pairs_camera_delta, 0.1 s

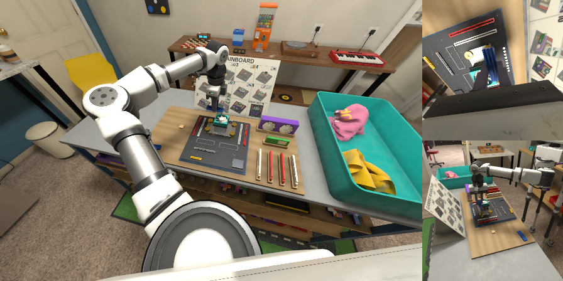R 18 -155 649, 0 62 78, 30 -74 60, 21. Base. Camera 1369, 0 -63 -77

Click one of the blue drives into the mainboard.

position x=-19 y=+41 z=-33 rotation rx=-0.5 ry=-1.0 rz=-1.2 grip=-21
